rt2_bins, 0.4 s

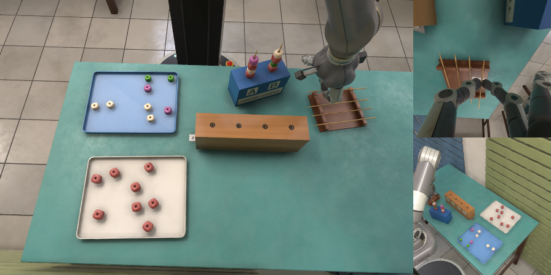R 327 471 869, -13 24 -96, -94 -33 5, 0, tips 0 -14 176, 30 115 165, 0 9 178, -30 115 165. Base. Camera 797 183 1512, -36 -5 -93, -17 98 1

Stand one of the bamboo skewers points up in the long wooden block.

0 151 90 187 70 108 131 255 128 128 128 128 126 130 128 128 128 128 126 130 128 128 128
